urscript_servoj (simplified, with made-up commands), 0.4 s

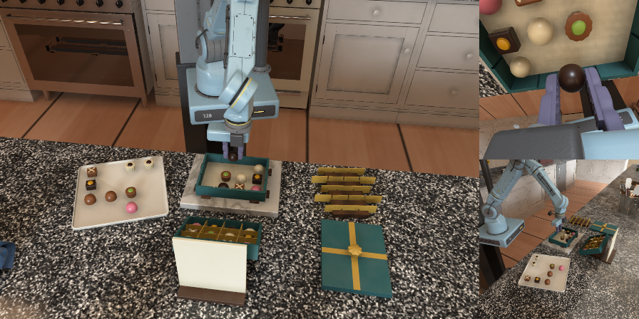R joints -14 35 -18 104 1 52 -11, 562 10 83, -1 0 -100, -24 -97 0, 26. Torso joints 578. Base. Camera 1369 -103 761, -75 11 -65, 14 99 0
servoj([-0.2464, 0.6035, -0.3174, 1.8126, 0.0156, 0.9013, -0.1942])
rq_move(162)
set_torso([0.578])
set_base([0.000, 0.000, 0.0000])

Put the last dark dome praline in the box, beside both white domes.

servoj([-0.3027, 0.6248, -0.3189, 1.8042, 0.0325, 0.8896, -0.1180])
rq_move(183)
set_base([0.000, 0.000, -0.0002])
